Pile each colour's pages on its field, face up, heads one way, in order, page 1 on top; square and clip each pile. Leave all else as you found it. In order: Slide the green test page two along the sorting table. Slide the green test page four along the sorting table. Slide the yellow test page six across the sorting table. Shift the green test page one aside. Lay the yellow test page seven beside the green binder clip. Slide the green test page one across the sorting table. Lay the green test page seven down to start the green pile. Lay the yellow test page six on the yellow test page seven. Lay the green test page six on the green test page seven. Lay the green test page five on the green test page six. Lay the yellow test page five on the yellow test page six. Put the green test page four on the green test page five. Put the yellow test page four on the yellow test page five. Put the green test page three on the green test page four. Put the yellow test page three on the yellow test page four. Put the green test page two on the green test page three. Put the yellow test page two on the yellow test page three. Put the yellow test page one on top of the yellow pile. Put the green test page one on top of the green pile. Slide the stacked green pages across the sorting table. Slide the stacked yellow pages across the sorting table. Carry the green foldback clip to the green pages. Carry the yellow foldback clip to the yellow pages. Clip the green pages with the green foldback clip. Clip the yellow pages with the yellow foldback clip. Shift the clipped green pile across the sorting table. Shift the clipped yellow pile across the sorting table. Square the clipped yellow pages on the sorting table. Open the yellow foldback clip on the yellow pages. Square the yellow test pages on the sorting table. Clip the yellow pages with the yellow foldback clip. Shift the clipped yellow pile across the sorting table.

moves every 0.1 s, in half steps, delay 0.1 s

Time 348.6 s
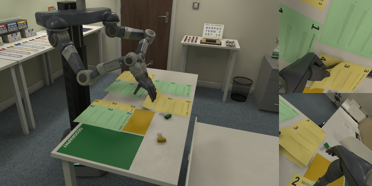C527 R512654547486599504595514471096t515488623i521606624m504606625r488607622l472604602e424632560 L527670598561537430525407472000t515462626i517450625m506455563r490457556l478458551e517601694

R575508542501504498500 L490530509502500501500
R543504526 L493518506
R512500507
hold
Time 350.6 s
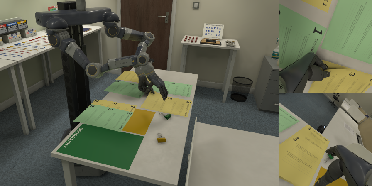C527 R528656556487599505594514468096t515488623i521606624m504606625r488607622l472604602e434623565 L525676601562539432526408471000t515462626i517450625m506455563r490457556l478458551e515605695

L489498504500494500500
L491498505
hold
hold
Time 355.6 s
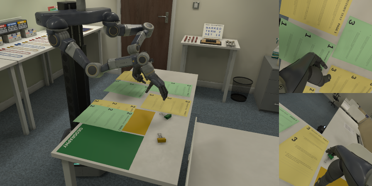C527 R528656556487599505594514468096t515488623i521606624m504606625r488607622l472604602e434623565 L513660617558552437535414462010t515471625i515436626m506456574r490460566l479461560e514589704

hold
hold
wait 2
L496498498
hold
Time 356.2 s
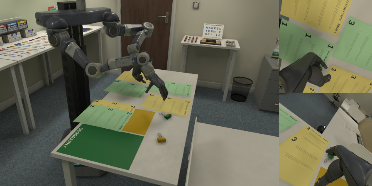C527 R528656556487599505594514468096t515488623i521606624m504606625r488607622l472604602e434623565 L513660617558552437535414462010t515471625i515436626m506456574r490460566l479461560e514588704

hold
hold
B499498500
B498491500
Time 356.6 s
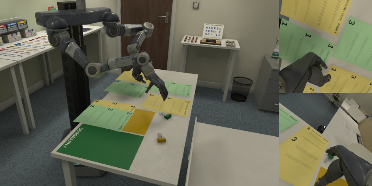C527 R528656556487599505594514468096t515488623i521606624m504606625r488607622l472604602e434623565 L513660617558552437535414462010t515471625i515436626m506456574r490460566l479461560e514588704

B495482501
B492472501
B490463501
B488456501
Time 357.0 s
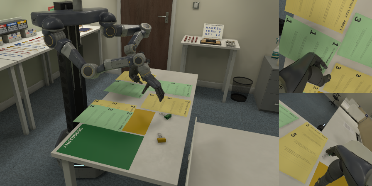C527 R520656551487599504594514468096t515488623i521606624m504606625r488607622l472604602e428623561 L505660612558552437535414462010t515471625i515436626m506456574r490460566l479461560e508589700

B487450502
B485444502
B484440502
B483438501
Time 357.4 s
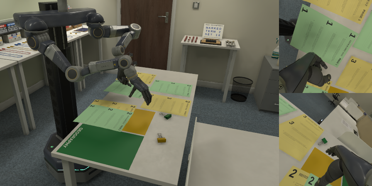C527 R500656538487599505594514469096t515488623i521606624m504606625r488607622l472604602e409623549 L485660599559552438536414462010t515471625i515436626m506456574r490460566l479461560e488589688

B483436502
B483436502
B483438502
B483441502
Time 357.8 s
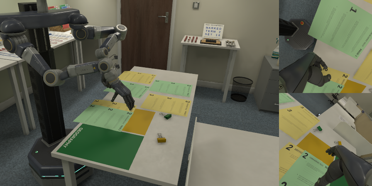C527 R476656523487599505594514469096t515488623i521606624m504606625r488607622l472604602e385623533 L460660584559552438536414463010t515471625i515436626m506456574r490460566l479461560e463588673

B485445502
B487450501
B488457501
B490465501
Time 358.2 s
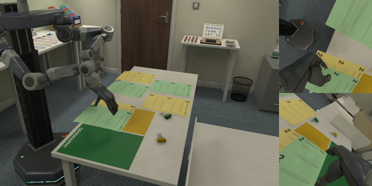C527 R455656510487599505594513470096t515488623i521606624m504606625r488607622l472604602e364623519 L439660571560552439536414463010t515471625i515436626m506456574r490460566l479461560e441588659

B493473501
B496482500
B498492500
hold
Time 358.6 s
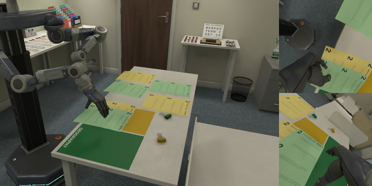C527 R446656503487599505594513470096t515488623i521606624m504606625r488607622l472604602e354623512 L430659564560552439536414463010t515471625i515436626m506456574r490460566l479461560e431588652

hold
hold
hold
hold
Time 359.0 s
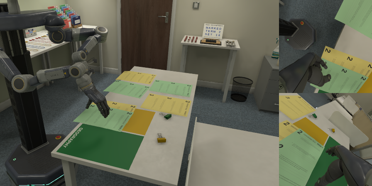C527 R447656504487599504594514470096t515488623i521606624m504606625r488607622l472604602e353623512 L431660565560552439536414463010t515471625i515436626m506456574r490460566l479461560e430588652

hold
hold
hold
hold
R493506501498486499500 L475506467499500497500t500501500i500499500
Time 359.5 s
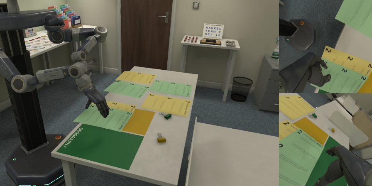C527 R447656504487599504594514470096t515488623i521606624m504606625r488607622l472604602e353623512 L431660565560552439536414463010t515471625i515436626m506456574r490460566l479461560e430588652

R488514503496472498500 L452514435497500497500t500509500i500490500
R486518502496468500500 L445518421497500497500t500510500
R488516503496466500500 L444516423495502496500
R486516507498466499500 L444516425495502496500
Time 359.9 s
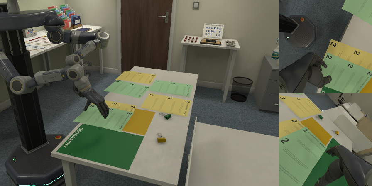C527 R445659504487599500598513486096t515488623i521606624m504606625r488607622l472604602e351625511 L423662553561550438534413464020t515477625i515429626m506456575r490460566l479461560e435597637

R486514507498468499500 L445516426495500496500
R487514505496468500500 L445516426495500496500
R487518505496466500500 L448518429
R487518505496466500500 L460530441496502498500
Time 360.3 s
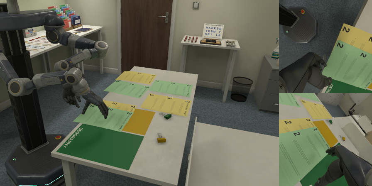C527 R443662505487599494599513511096t515488623i521606624m504606625r488607622l472604602e349627510 L411666536562546436531411467025t515481625i515426626m506456575r490460566l479461560e435607613

R487514505496470498500 L476542456496502498500
R491508505498482499500 L493556475
L507560490
L507540499
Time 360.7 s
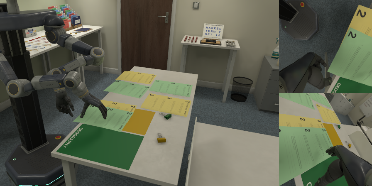C527 R441666506490599489594513531096t515488623i521606624m504606625r488607622l472604602e348629509 L406676526562544435530410468025t515481625i515426626m506456575r490460566l479461560e431614602

hold
hold
L498498499
hold
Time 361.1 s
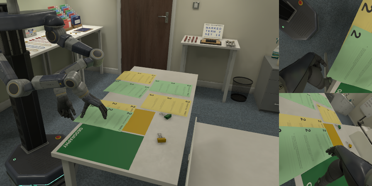C527 R441666506489599489594514531096t515488623i521606624m504606625r488607622l472604602e348628509 L407681526562544435530410468025t515481625i515426626m506456575r490460566l479461560e430616602

hold
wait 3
R496496500
hold
hold
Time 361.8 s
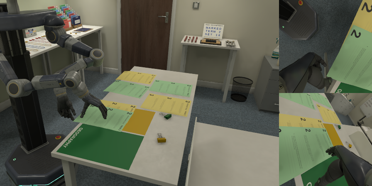C527 R441666506489599489594514531096t515488623i521606624m504606625r488607622l472604602e348628509 L407681526562544435530410468025t515481625i515426626m506456574r490460566l479461560e430616602

R497500501
hold
R497504501 L502498501
R496532500 L519500495
R494560499 L535500489
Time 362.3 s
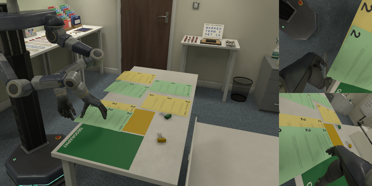C527 R441667506489599489594514531096t515488623i521606624m504606625r488607622l472604602e348629509 L408681526561544435530410468025t515481625i515426626m506456574r490460566l479461560e430615602

R494556499 L536490488
R496536498500500500500 L528480491
R497516501 L517466497
L507454503
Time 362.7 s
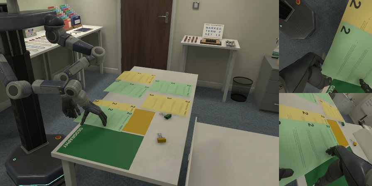C527 R440677506489599489594514531096t515488623i521606624m504605625r488607622l472604602e346631510 L416678523562544435530410468025t515481625i515426626m506456575r490460566l479461560e432612604

L509462519
Rm500501501 L516478538
L522490554
Rm500502501 L523496561
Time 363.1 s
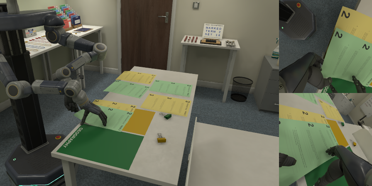C527 R440677506490599489594513531096t515488623i521606624m504605625r488607622l472604602e346632511 L419671529561544435530410468025t515481625i515426626m506456574r490460566l479461560e435608610

L524500563
Rm500503500 L524500563
L526498564501500498500
L526498564
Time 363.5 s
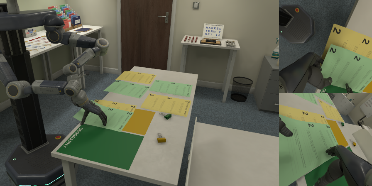C527 R440677506490599489594513531096t515488623i521606624m504605626r488607622l472604602e346632511 L425671543562544434530410468025t515481625i515426626m506456575r490460566l479461560e436604626

L524500563
Rm500503499 L522500558
Rm500504499 L513498534
L504498511
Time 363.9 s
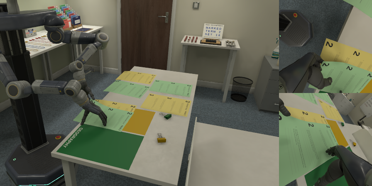C527 R440677506490599489594513531096t515488623i521606624m504606625r488607622l472604602e346632511 L430671556562543435530410468025t515481625i515426626m506456574r490460566l479461560e433598642

R496502498
Rm500502500
hold
hold
Rm500501501 L496502500t500494500i500506500
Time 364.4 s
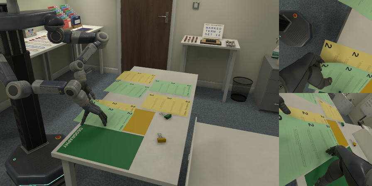C527 R440677506490599489594513531096t515488623i521606624m504608625r488607622l472604602e346632511 L430671557562544435530410468025t515481625i515426626m506456575r490460566l479461560e433597643

Rm500500501 L495506502
L495508502t500494500i500506500
R496500500 L495508502t500495500i500506500
R496480500 L495508502t500495500i500506500
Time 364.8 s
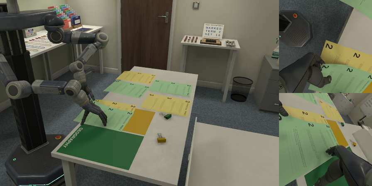C527 R440677506490599489594513531096t515488623i521606624m504607626r488607622l472604602e346632511 L430672557562544435530410468016t515475625i515432626m506456574r490460566l479461560e433598643

R496458498 L495508502t500495500i500507500
R498444499m500499500 L494508504t499495500i500507500
R497448501 L494508504499500502500t500495500i501507500
R497466501 L494508504t500495500i501507500
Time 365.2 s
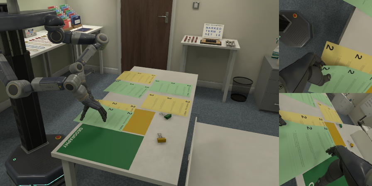C527 R440669506489599489594514531096t515488623i521606624m504607626r488607622l472604602e347630510 L429675558562544435530410468006t515469625i515440626m506456574r490460566l479461560e432600644

L495508502t500495500i501507500
Lt500495500i501507499
Lt500495500i501507499
Lt500495500i501506498
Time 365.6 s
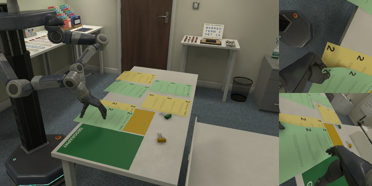C527 R440666506489599489594514531096t515488623i521606624m504607626r488607622l472604602e347629509 L429676558561544434530410468000t515463625i517448626m506456574r490460566l479461560e432601644

L497498501t500494500
Lt500493499i500502499
Lt501490497i501506498m500500499l500500499
Lt501485495i502511496m500500497r500500497l500500497
hold
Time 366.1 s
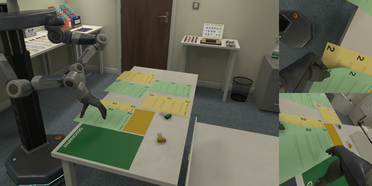C527 R440666506489599489594514531096t515488623i521606624m504607626r488607622l472604602e347629509 L429676558561544434530410468000t515463626i517450625m506456574r490460566l479461560e432600644

Lm500500497r500500497
Lm500500497r500500497l501499498
Lm500500497l501499498
R484494491500504500500 L497492501m500500497r500500497l501499498
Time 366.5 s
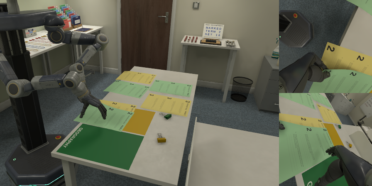C527 R440666506489599489594514531096t515488623i521606624m504607626r488607622l472604602e347629509 L429676558561544434530410468000t515463626i518450625m506456570r490460562l479460557e432600644

R453484473502512501500 L498476504m500500497r500500497l500500498
R425476456503520499500 L503454508499500497500m500500497l500500498
R415474449503522499500 L510428511496500494500m500500497r500499497l500500498e499450528
R415474449504522502500 L517414516494500493500m500500497l500499498e491440540
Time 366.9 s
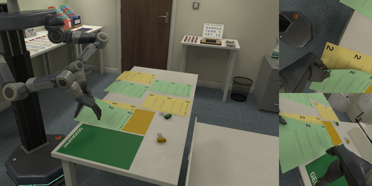C527 R431663501488599491596513523096t515488623i521606624m504607626r488607622l472604602e341634507 L429671559562543434530410469000t515463626i518450625m506456567r490460559l479460554e432596646

R417474450504522502500 L521410518493500495500
R419474451504522502500 L522408514492500492500m500499498r499499499l500499499
R417474450504524502500 L525406509492500492500l500499499
R417474450504524502500 L526406505491500491500r499498499
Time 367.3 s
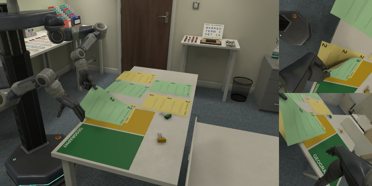C527 R413658490487599496599513507096t515488623i521606624m504607626r488607622l472604602e330641505 L434651563563537432526407473000t515463626i518450625m506456564r490459557l479459552e429581655

R417474450504522502500 L529406500491500490500
R417474450502522501500 L532404497491498490500e472454525
R417474450502522501500 L534402493489498491500e473488532
R431478458504518502500 L536404494489498491500e479510528
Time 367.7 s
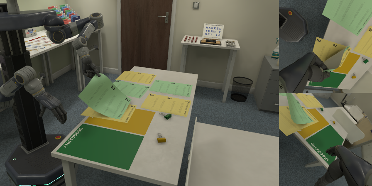C527 R395652479487599500599513490096t515488623i521606624m504607626r488607622l472604602e322645504 L441629563566529431520404479000t515463626i518450625m506455563r490457556l478458551e422566661

R463488479 L536404494491498490500e487508519
R490496493499502502500 L537408490491496490500e501518507
L541420481489496491500e511518494
R501500503500500500500 L543438467491498491500
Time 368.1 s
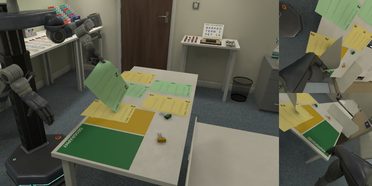C527 R386649473486599503597514482096t515488623i521606624m504607626r488607622l472604602e318646503 L449608561569519430513402486000t515463626i518451625m506455563r490457556l478458551e419568666

R499498502 L549456449494500493500e536502453
L553472434e551524435
L556488424
L556498418497500497500
